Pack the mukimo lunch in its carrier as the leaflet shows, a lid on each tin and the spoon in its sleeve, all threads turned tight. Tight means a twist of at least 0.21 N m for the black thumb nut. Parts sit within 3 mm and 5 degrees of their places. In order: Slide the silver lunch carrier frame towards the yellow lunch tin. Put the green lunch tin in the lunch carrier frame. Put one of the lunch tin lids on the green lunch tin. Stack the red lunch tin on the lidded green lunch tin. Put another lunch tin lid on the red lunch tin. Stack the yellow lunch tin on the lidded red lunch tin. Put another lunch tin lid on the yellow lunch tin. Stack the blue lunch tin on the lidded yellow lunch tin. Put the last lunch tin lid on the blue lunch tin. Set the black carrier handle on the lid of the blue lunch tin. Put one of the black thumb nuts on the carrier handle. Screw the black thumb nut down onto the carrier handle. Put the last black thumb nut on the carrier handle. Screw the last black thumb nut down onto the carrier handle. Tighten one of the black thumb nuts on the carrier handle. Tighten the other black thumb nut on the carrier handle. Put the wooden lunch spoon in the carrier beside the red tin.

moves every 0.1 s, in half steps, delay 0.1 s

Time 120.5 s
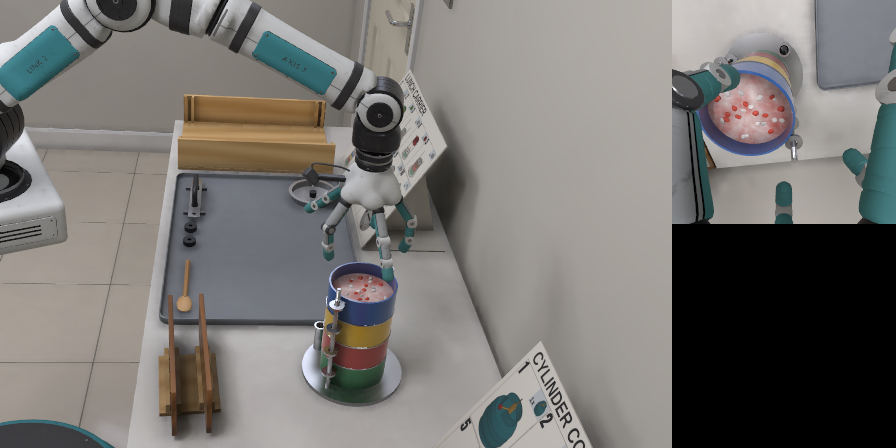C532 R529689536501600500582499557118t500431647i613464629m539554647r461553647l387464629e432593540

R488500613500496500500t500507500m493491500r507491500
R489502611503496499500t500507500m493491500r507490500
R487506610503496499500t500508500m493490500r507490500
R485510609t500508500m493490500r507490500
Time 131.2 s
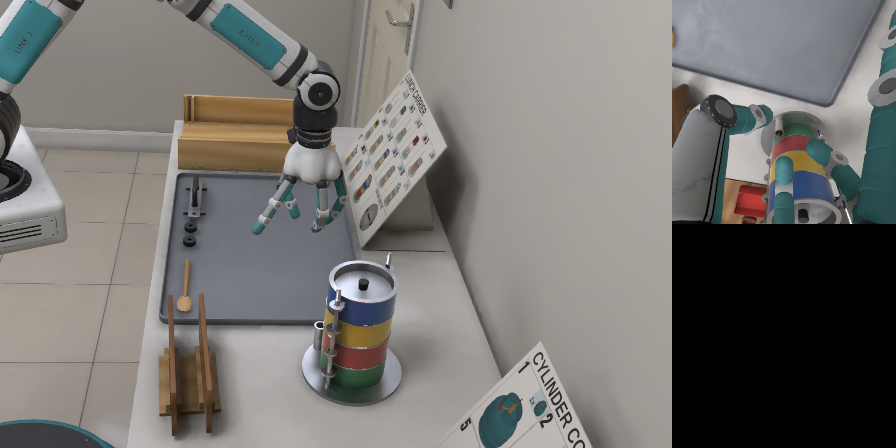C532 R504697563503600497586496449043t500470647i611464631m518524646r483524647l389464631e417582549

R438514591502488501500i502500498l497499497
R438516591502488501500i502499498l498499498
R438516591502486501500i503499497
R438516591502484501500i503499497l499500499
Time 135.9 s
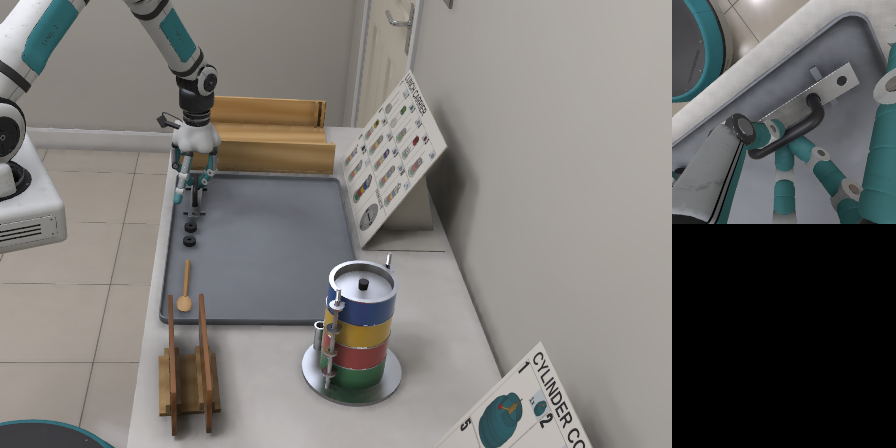C532 R441736654500600500599500510009t500488646i611464631m507511646r493510647l392465634e405596597

R507430488500502500500i494502505l505502504
R516410477500504500500i494502505m493488492l506502504
R530412453500506500500
R545428431500510500500
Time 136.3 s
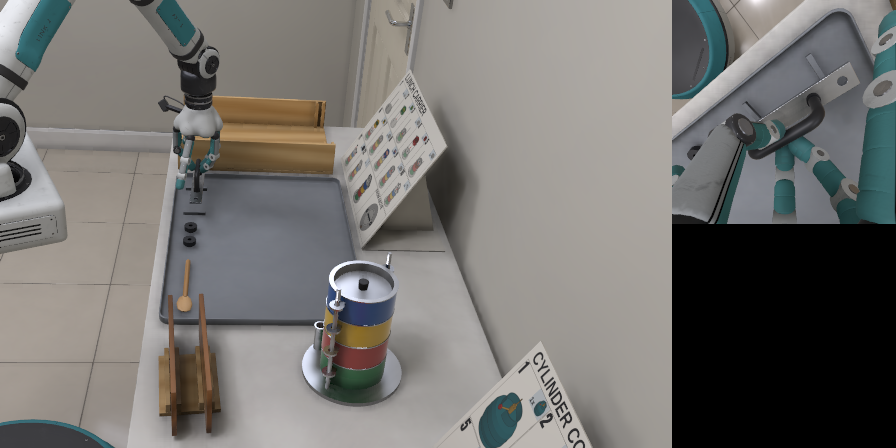C532 R442723652500600500600500509008t500488646i603466637m507510646r494510647l398467639e402589591

R556446419500514500500m494488492r507485490l504501503
R561456415500514500500i499500501l505502503
R563462412497516501500m494487492l503501502
R563464412497516501500l499500499
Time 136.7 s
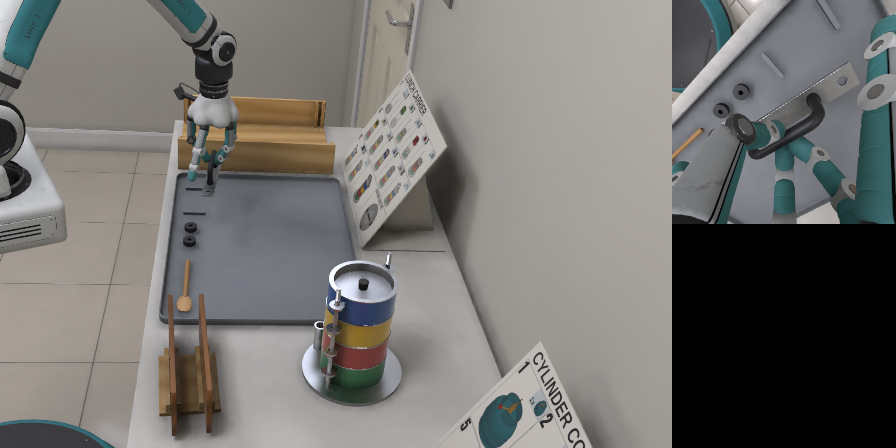C532 R454711636500600501600500500008t500488646i600467640m507510646r494510647l403468642e402581578

R563468412498518499500l500500499
R563466412498520499500
R563464414500522500500l503501502
R563462414500522500500l505502503
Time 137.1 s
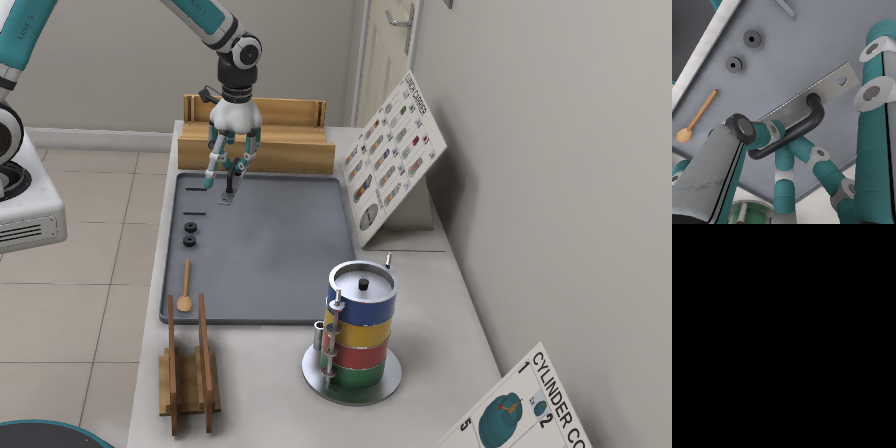C532 R467704617500600500599500487008t500488646i598468641m507510646r494510647l405469642e403578568

R563462414498522499500
R562460413498522499500m495487492r506484490l502501501
R562462413498520499500
R561466411500520500500l501500500
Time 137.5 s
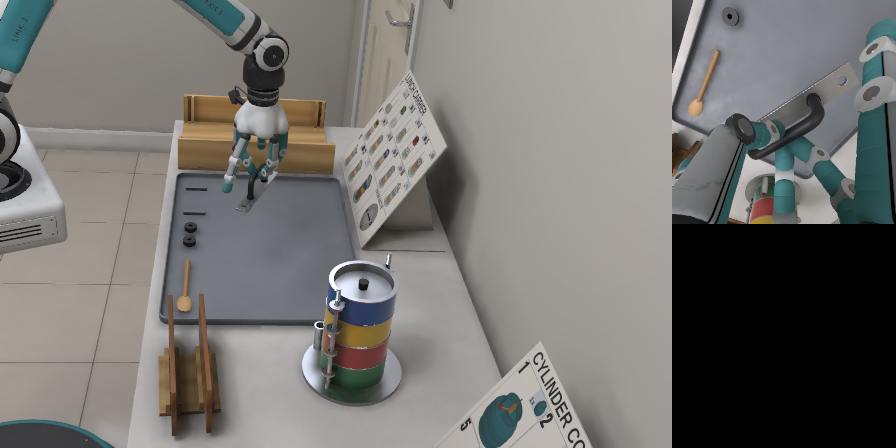C532 R481696599500600500596500471008t500488646i598468641m507510646r494510647l409471645e405577560

R562468409500518500500
R560472408498516499500
R559474407498514499500
R557474406498512499500
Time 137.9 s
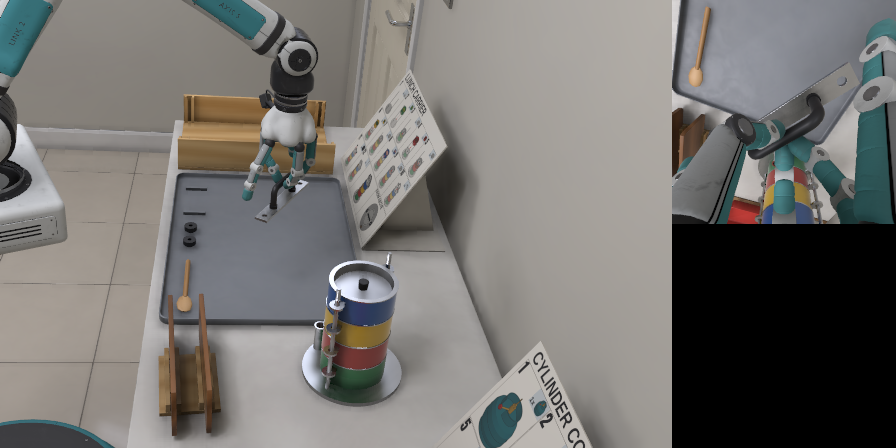C532 R495689580500600500591501458008t500488646i598468641m507510646r493510647l411471645e409578554

R557476406498512499500
R557478406500512500500
R557480406500510500500
R557482406499510497500
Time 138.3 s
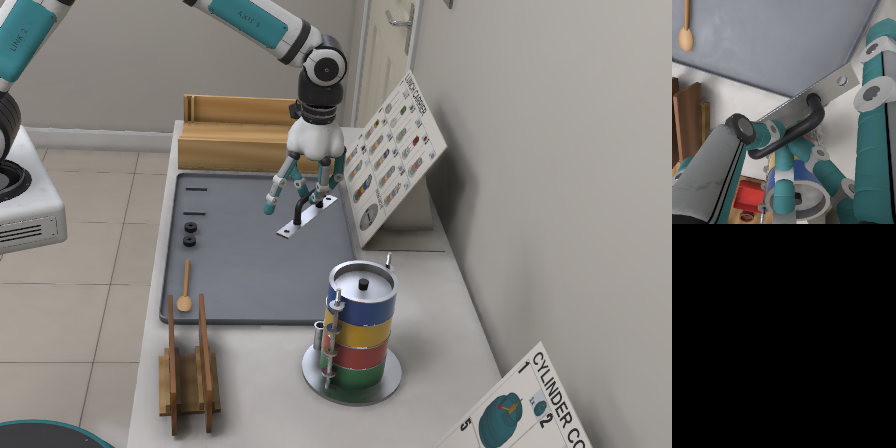C532 R507685560499600500587501450008t500488646i598468641m507510646r493510647l411471645e415580548

R557482406499510497500
R557482406498510499500
R557484406498510499500m496487492r505483490
R553486408500508500500
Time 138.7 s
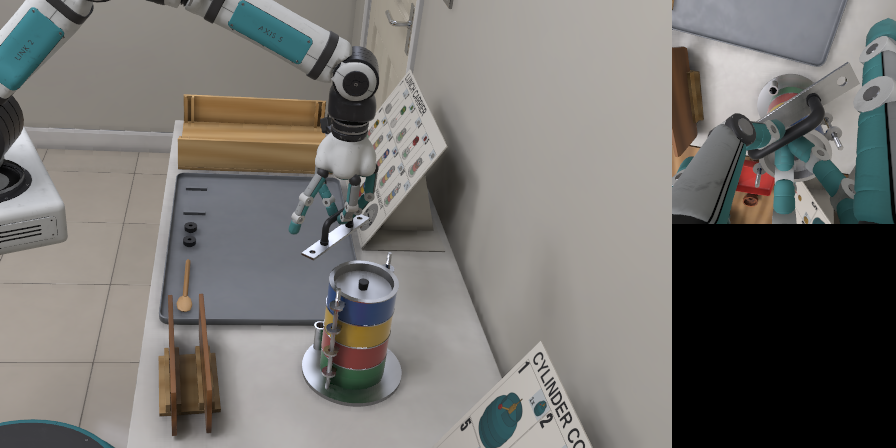C532 R520681539500600500583500444008t500488646i598468641m507510646r493510647l411471645e423586541

R546490420500506500500
R536496438498506499500
R517498466
R503498490
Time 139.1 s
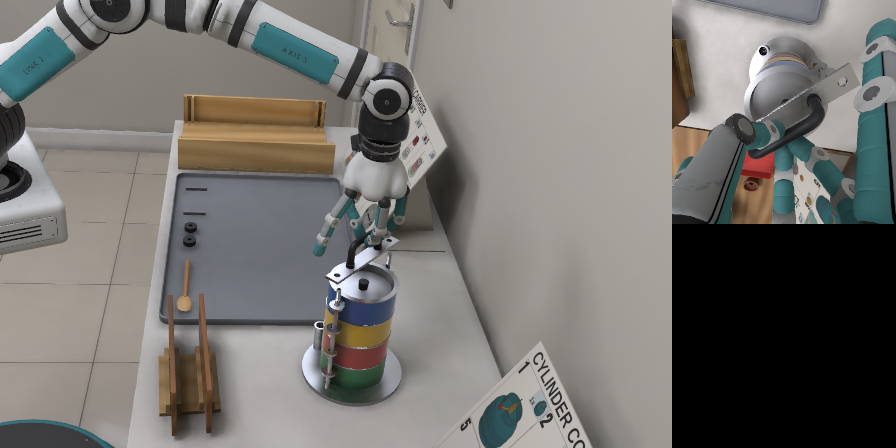C532 R531680522499600500579501439008t500488646i598468641m507510645r493510647l411471645e432594534

hold
hold
hold
Rm497486493
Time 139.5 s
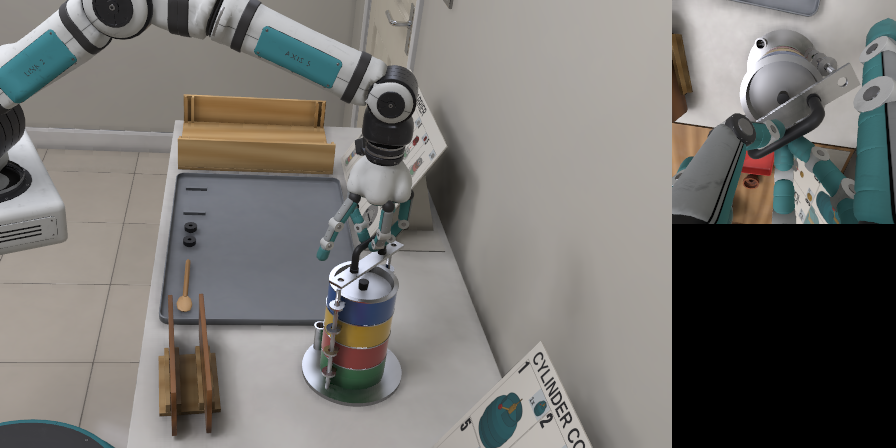C532 R531680521500600500579500439008t500488646i598468641m507510645r493509647l411471645e433595534

R495496501
hold
R496496502
hold
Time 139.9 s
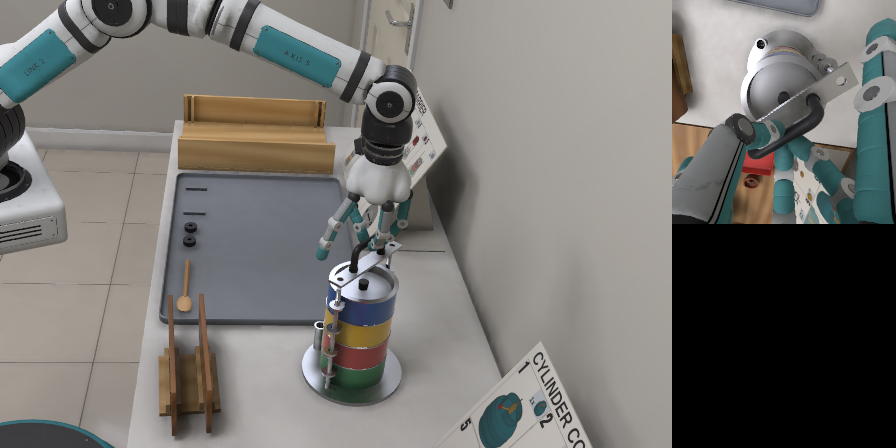C532 R531680521500600500579500439008t500487646i598468641m507510646r493509646l411471645e432594534

hold
hold
R496508500503498499500r504483490
R496518500504498500500
R498520499
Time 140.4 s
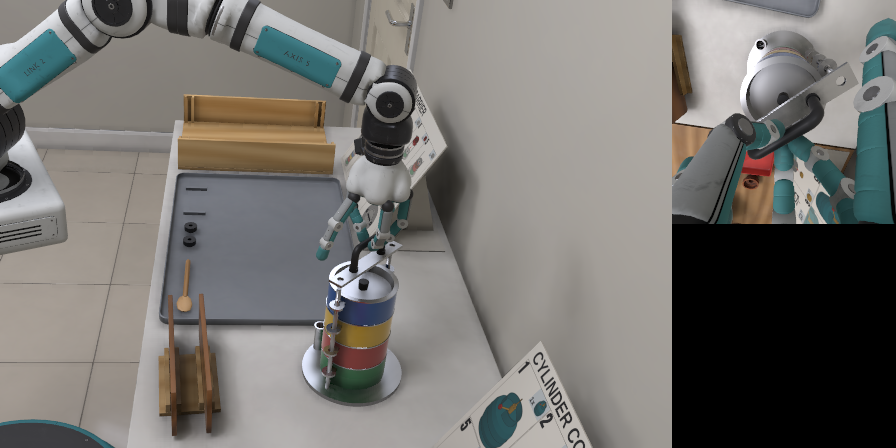C532 R531681521500600500579500439008t500487646i598468641m507510646r493509646l411471645e432594534

R500514500500498500500
R497506501
hold
hold
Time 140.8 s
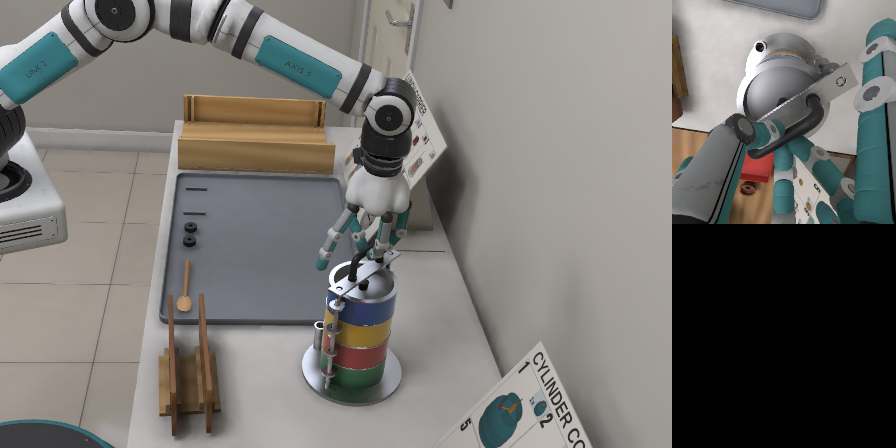C532 R531685521499600502580501440008t500487646i598468641m507510646r493509646l411471645e434596533

hold
R497508501
R497520501m498486492r504483490
R497522501
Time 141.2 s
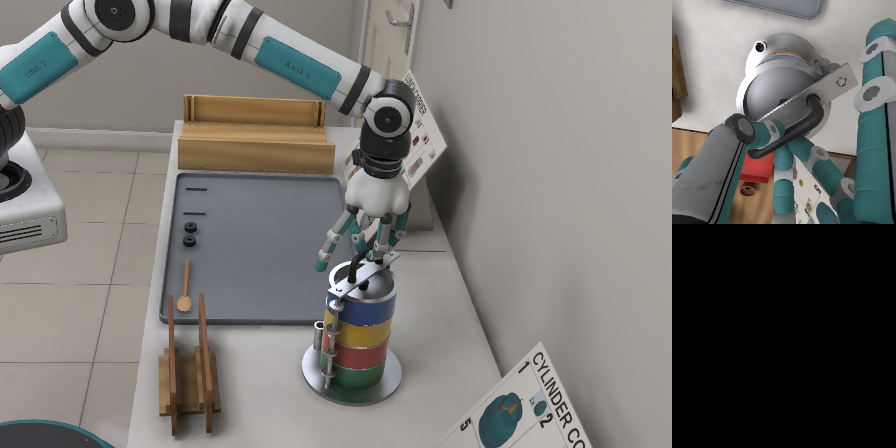C532 R531686521499600502580501440008t500487646i598468641m507509646r493509646l411471645e434596533

R498514499
hold
hold
R497498501
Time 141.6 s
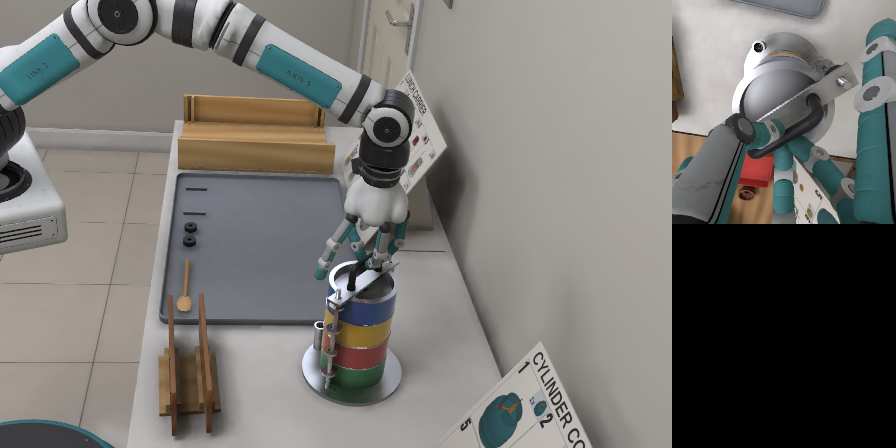C532 R531689521500600502580501440008t500487647i598468641m507509646r493509646l411471645e434597533

hold
Rt499515490m498488493r505485490
Rt500505497i499500500m503499499r498494497l501500500
Rt500478507i496502502m520522508r485515506l502501501
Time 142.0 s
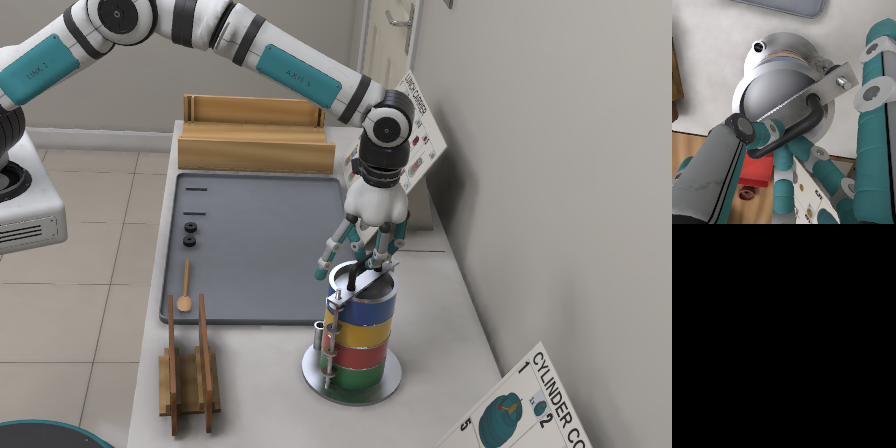C532 R531689521500600502580501440008t500487647i598468641m507509645r493509646l411471645e435597533

Rt500447506i494502503m535546507r464547506l503501501
Rt500431500i492503502m538555501r460558501l503501501
Rt500447494i496501501r471545496
Rm516525493r483527493
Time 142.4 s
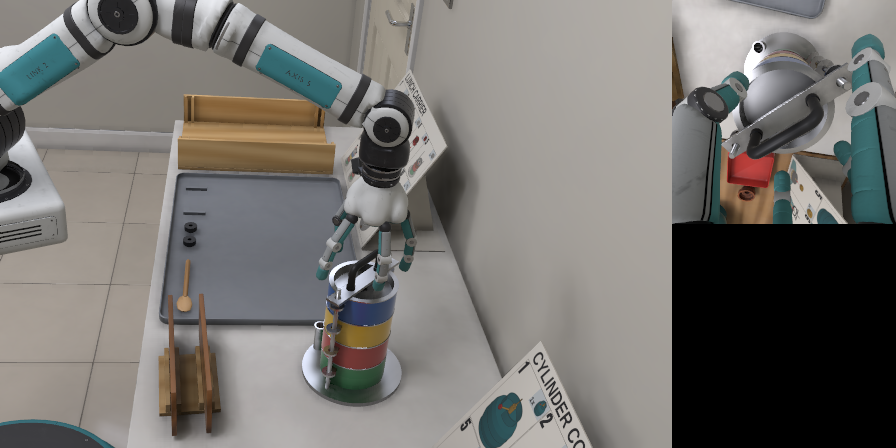C532 R531689521500600502580501440124t500428652i587472647m542555653r459555653l414472646e435597533

Rt500490496i500500499
Rt500496498
Ri499500500
hold
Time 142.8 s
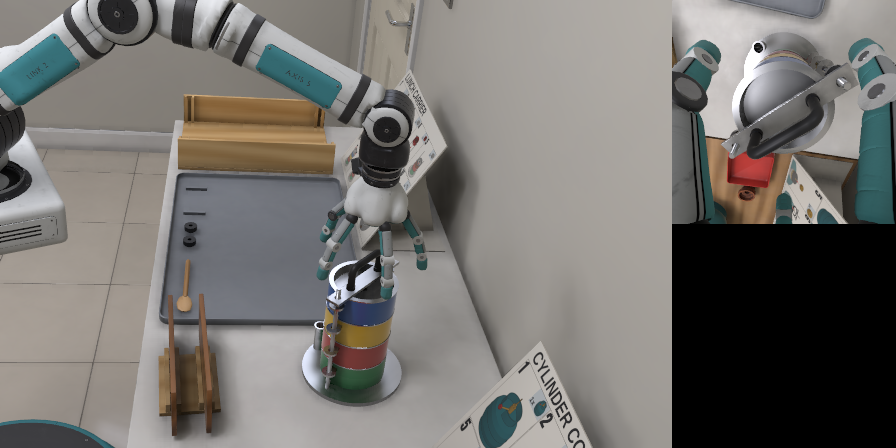C532 R531689521500600502580501440158t500411646i586472647m552572647r447572647l414472646e435597533

R497494501t500505500i498501500m499500499r501499499l503501500
R497474501t500509500i495502500m497497499r503496499l506502500
R495452501t500511500i492503500m495494500r505494499l508503500
R480452511500496500500t500510500i491503500m495492500r505493500l509503500
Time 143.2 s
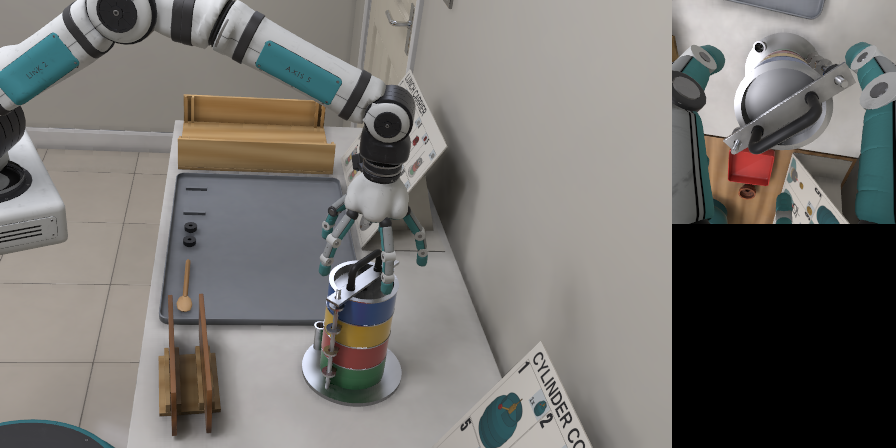C532 R531686521499600502580501440154t500417646i582474647m550570647r450569647l419474647e434596533

R459466527500488500500t500508500i491503500m494492500r506492500l510503500
R436480546500482500500t500506500i490503500m494491500r506491500l510503500
R419490560500476500500t500504500i490503500m494491500r507491500l510503500
R413500567500474500500t500504500i490503500m494491500r506491500l511503500
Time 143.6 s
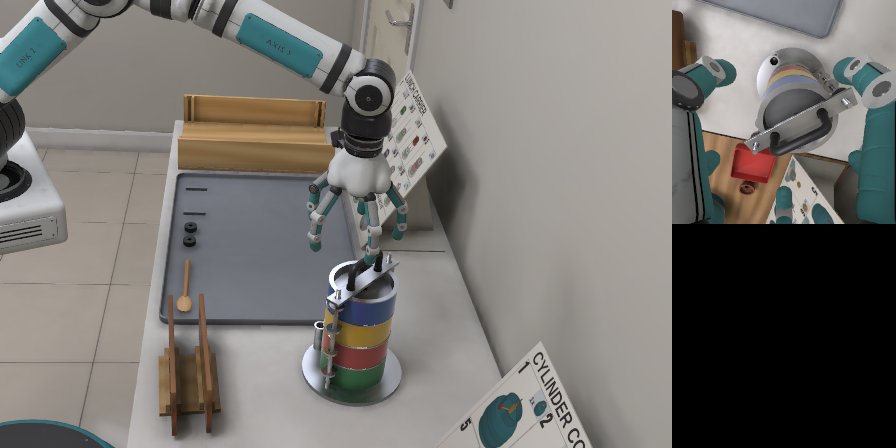C532 R521680528500600501586501448130t500427647i570477647m543559647r457559647l431478647e426588536

R413506570500474500500t500505500i490503500m493491500r506491500l511503500
R418512570500472500500t500507500i489503500m493491500r507491500l511504500
R420520571500472500500t500508500i489503500m493491500r507491500l511504500
R422528571502472501500t500508500i489504500m493491500r507490500l511504500
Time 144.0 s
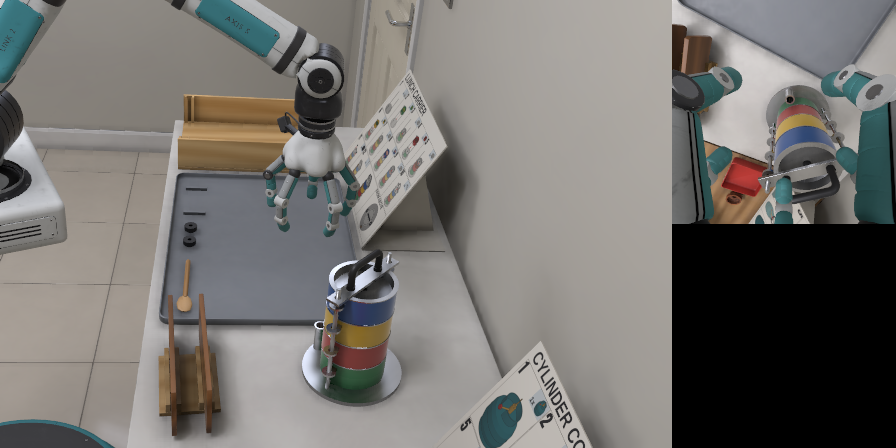C532 R503682543500600501594500467107t500434647i557481647m535548647r465548647l444482647e412578542

R426534573502472501500t500508500i489504500m493491500r507490500l511504500
R431540571500472500500t500508500i489504500m493490500r507490500l511504500
R434544570500472500500t500509500i489504500m493490500r507491500l511504500
R436550571502472501500t500510500i489504500m493490500r507491500l511503500
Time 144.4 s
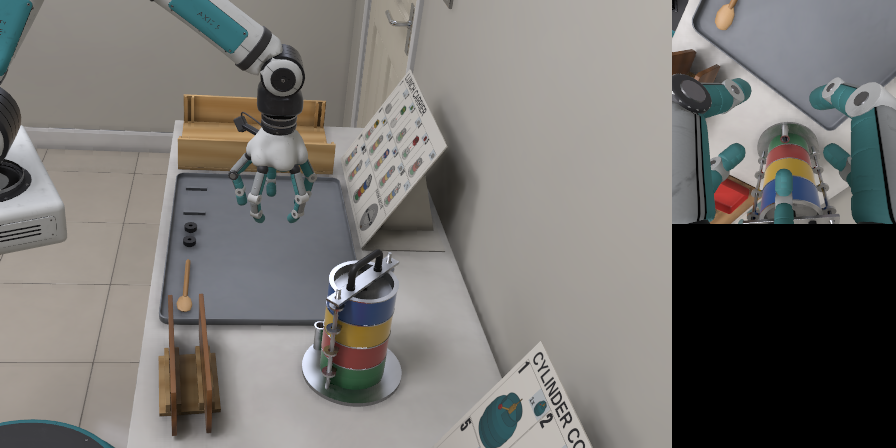C532 R488690559500600500599500488082t500444647i544486647m527537647r473537647l457486647e403574546

R437552570502472501500t500511500i489504500m493490500r507490500l511503500
R439556569500472500500t500511500i489503500m493490500r507490500l511503500
R439556569500472500500t500511500i494502500m497495500r503495500l505502500
R439558569502470501500t500511500i494502500m497496500r503496500l505502500
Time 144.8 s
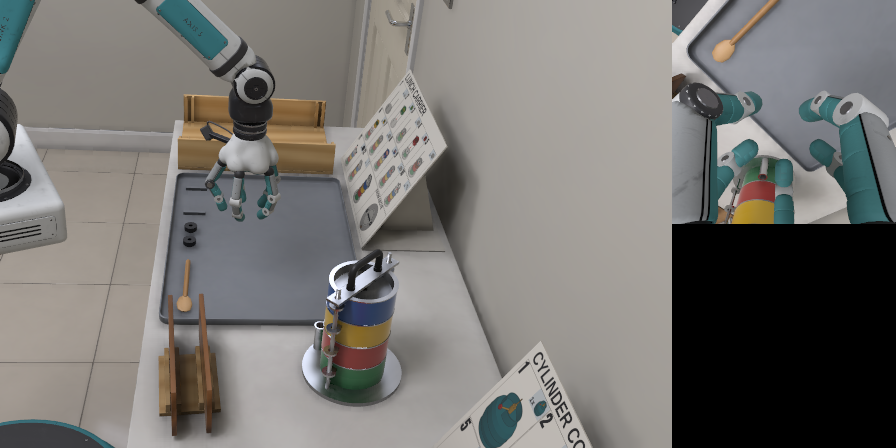C532 R475702575500600500600500509055t500458647i532490647m519526647r481526647l470490647e401573551

R440558567502470501500t500511500
R439556566500470500500t500502500i495501499m497496499r503496499l504501499
R437556565501470498500t500506497i487504495m492490495r508489495l512504495
R433556563503470499500t500502500i499500500m500499500r500499500l501500500
